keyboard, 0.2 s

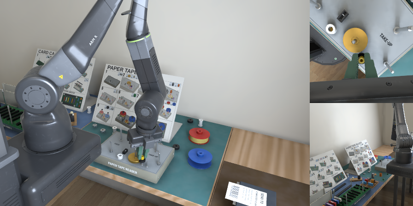R -25 560 731, -9 98 19, 91 0 42, 12. Base. Camera 1389, 2 43 90, 100 -4 0

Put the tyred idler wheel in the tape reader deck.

> f5 x12
